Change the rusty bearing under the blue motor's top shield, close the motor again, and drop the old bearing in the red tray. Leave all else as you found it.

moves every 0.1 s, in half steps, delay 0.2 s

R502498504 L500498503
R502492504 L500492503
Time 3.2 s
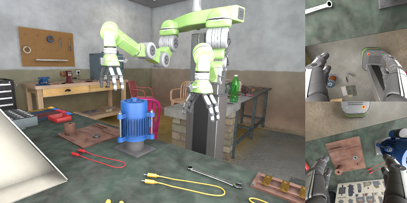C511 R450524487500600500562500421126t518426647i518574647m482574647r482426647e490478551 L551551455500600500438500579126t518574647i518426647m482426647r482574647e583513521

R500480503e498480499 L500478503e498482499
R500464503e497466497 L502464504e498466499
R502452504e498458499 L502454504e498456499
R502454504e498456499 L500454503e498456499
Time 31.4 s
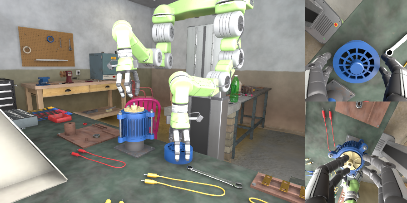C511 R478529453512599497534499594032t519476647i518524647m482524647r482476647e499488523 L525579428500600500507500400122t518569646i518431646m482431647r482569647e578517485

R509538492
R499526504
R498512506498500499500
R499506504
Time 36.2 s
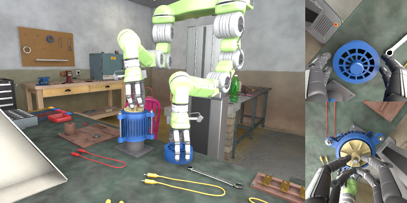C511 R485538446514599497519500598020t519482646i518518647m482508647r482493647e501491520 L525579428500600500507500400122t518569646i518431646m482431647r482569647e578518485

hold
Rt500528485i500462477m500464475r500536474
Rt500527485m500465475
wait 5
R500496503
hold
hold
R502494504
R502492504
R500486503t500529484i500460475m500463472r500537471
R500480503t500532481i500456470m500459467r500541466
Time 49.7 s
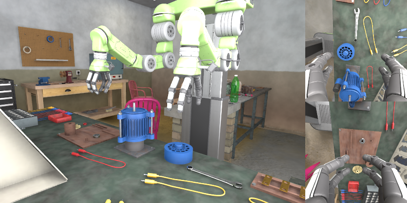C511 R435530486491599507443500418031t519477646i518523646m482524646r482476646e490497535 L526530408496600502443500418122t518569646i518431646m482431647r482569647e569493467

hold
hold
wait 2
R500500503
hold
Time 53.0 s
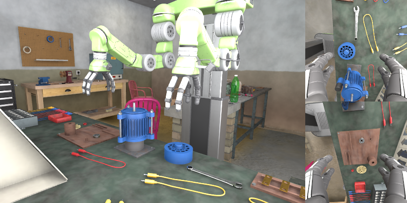C511 R435530486493599508427500431112t519437646i518565646m482564647r482436647e489496534 L525529410496600503440500420110t518563646i518437647m482436647r482564647e569493468

R500498503498552499500t500504500i500488500m500488500r500511500 L477498533502516501500t500496500i500512500m500512500r500489500
R500498503498532499500t500505500i500488500m500488500r500511500 L478498534502516501500t500495500i500512499m500512500r500489500
R503500503499514502500t500506500i500488494m500488495r500511497 L477500536502516501500t500494500i500512494m500512496r500489497
R502498501499506502500t500508500i500488490m500488490r500511493 L478498534502514501500t500492500i500512489m500512491r500489493
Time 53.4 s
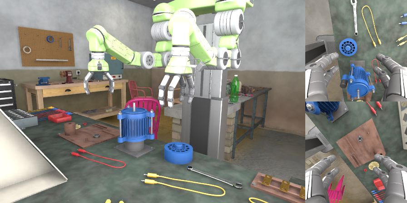C511 R435530486497600509405501468091t519444647i518550646m482550647r482448647e488492534 L520529417496600504431500427089t518556647i518450647m482449647r482552647e569491471

Rt500509500i500487485m500487485r500512487 L477498533502514501500t500491500i500513486m500512486r500488488
Rt500509497i500489489m500489488r500512486 L477498533502516501500t500491496i500511489m500511487r500488486
Rt500509493i500489493m500490493r500511490 L478498534500516500500t500491493i500510494m500510492r500489490
Rt500509490i500490498m500490498r500511496 L478498534500516500500t500491490i500510498m500510497r500489495
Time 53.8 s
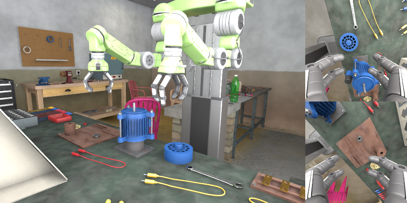C511 R435530486498600508404500473064t519454647i518534635m482534635r482464638e488492534 L514529424496600505423500436063t518546647i518467635m482465636r482537638e568491473

R503498503t500512487i500489499m500489499r500510499 L478500534502516501500t500488487i500511499m500510499r500490498
Rt500511490i500488500m500488500r500512500 L478498534502514501500t500489491i500511500m500512500r500488500
Rt500509494i500495500m500495500r500505500 L477498533502514501500t500491495i500505500m500505500r500493500
Rt500506498i500495500m500495500r500505500 L477498533502516501500t500494498i500504500m500505500r500495500
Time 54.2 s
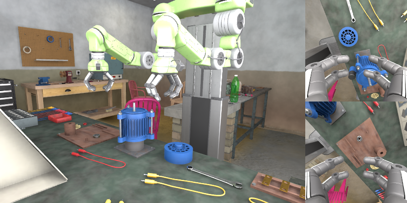C511 R435530486497600508404500472039t519467634i518522631m482522631r482476631e488492534 L509529431497600506416500446038t518533634i518479631m482477631r482524631e566491476

Rt500505500r500504500 L477500533502516501500t500495500m500504500r500496500
Rt500506500 L478500534502516501500t500494500i500502500
Rt500507500 L478500534502516501500t500493500
Rt500507500 L478502534502516501500t500494500
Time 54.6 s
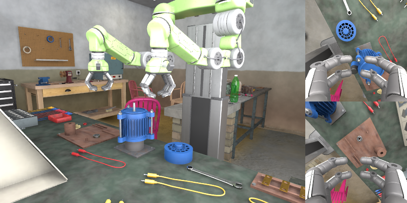C511 R435530486497600508404500472025t519476631i518516631m482516631r482483631e488492534 L504529438497600507410500456024t518524631i518484631m482483631r482517631e564491478

Rt500506500 L481508531502516501500t500494500
Rt500501499i500497499m500497499r500503499 L482516527502518501500t500499499i500503499m500503499r500497499
Rt500504497i500492496m500492496r500508496 L490538518502514501500t500496497i500508496m500508496r500492496
Rt500501500i500501500m500501500r500500499 L496558507t500499500i500500499m500499500r500500499e502534504
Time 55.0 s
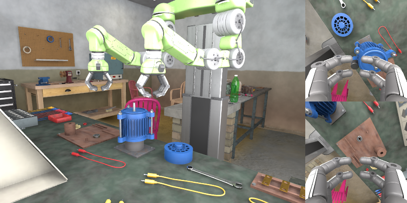C511 R435530487497600508404500472016t519483631i518515631m482515631r482485631e488492534 L499531445498600508405500467016t518517631i518485631m482485631r482515631e562492480

Ri500502501m500502501r500498501 L500556503500502500500i500498501r500502501e506526505
L503542500e505518504
L504526501
L503512503
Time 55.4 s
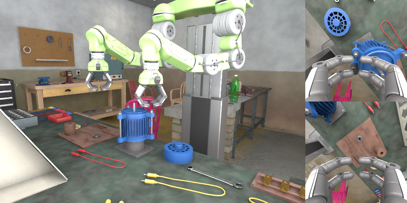C511 R435530486498600508404500472013t519485630i518514630m482514630r482486630e488492534 L497542446498600509404501472013t518515631i518486630m482486630r482514630e562497481

hold
L502500501
hold
hold
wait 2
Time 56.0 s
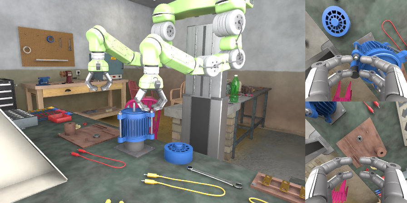C511 R435530487498600508404500472014t519485631i518515630m482515630r482485631e488492534 L498544446498600509404500472014t518516631i518485631m482485631r482515631e563499481

hold
Lt500494500i500505500m500505500r500495500
L503500500
Li500505500m500505500r500495500
Lt500496500i500500499m500505500r500495500
L502500501500498500500t500501499i500500499m500505500r500495500
Lm500505500r500495500
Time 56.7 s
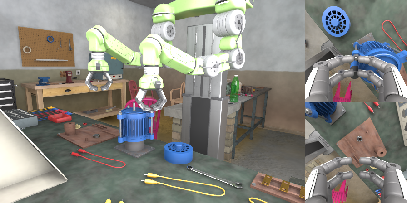C511 R435530487498600508404500472014t519485631i518515630m482515630r482485631e488492534 L498544446498600509404500472007t518511631i518488631m482489631r482510631e563499481

Lt500498498i500505498m500503498r500497498
Lt500492495i500513493m500510492r500490492
L502498501499498502500t500487492i500519488m500517487r500483487
L500498500499494502500t500486490i500521485m500518486r500482486
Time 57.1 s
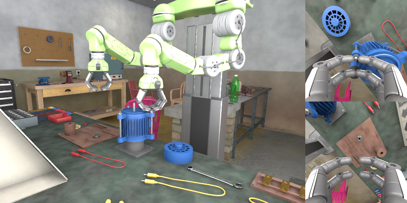C511 R435530486498600508404500472014t519485631i518515630m482515630r482485631e488492534 L498545446498600509404501471007t518511630i518488630m482493631r482506631e563499481

L500498500500488500500t500485490i500522485m500518487
L500498500500484500500r500482487
L498498499500476500500m500517488
L498498499500464500500
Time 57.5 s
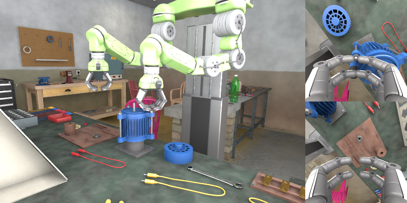C511 R435530486498600508404500472014t519485631i518515630m482515630r482485631e488492534 L497545446497600508406500467006t518510631i518488631m482495629r482505629e563499481

L497498497500450500500
L495500496500438500500
L494500492500420500500
L494500489500402500500
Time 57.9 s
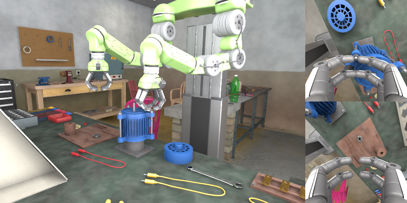C511 R435530486498600508404500472014t519485631i518515630m482515630r482485631e488492534 L496544445495600507418500443006t518510631i518488631m482495629r482505629e563499481

L495500488500394500500
L498500487500392500500e502498501
L501500487499392502500e502504501
L503500487499392502500e502502501
